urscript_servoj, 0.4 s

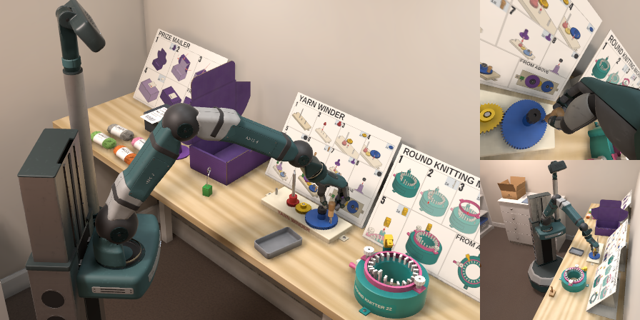R joints -18 27 92 22 2, 658 211 96, 1 3 -100, 96 28 2, 14, tips 16 30 124, 21 59 125, 4 59 125. Torso joints 478. Base. Camera 466 -1539 1313, -4 85 -52, 100 5 0
servoj([-0.3132, 0.4798, 1.6124, 0.3844, 0.0363])
rq_move(218)
set_thumb([0.016, 0.030, 0.124])
set_index([0.021, 0.059, 0.125])
set_middle([0.004, 0.059, 0.125])
set_torso([0.478])
set_base([0.000, 0.000, 0.0000])

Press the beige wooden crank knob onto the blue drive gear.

servoj([-0.3133, 0.4918, 1.6203, 0.3644, 0.0357])
rq_move(255)
set_thumb([0.017, 0.045, 0.120])
set_index([0.020, 0.049, 0.122])
set_middle([0.004, 0.055, 0.123])
set_base([0.000, 0.000, 0.0003])
